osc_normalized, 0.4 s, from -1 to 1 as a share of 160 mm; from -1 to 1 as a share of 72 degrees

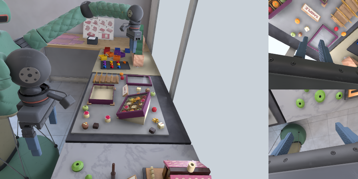R 544 -563 1053, 0 0 -100, 0 -100 0, 110. L 825 88 1120, 1 0 -100, -39 92 -1, 29. Base. Camera 745 -923 1428, 10 86 -50, 99 -6 9

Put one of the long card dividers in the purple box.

[0.004, -0.005, -0.004, 0.000, 0.000, 0.000, -1.00, -0.488, 0.241, -0.432, -0.001, -0.001, 0.288, 0.74, 0.000, 0.000, 0.000]
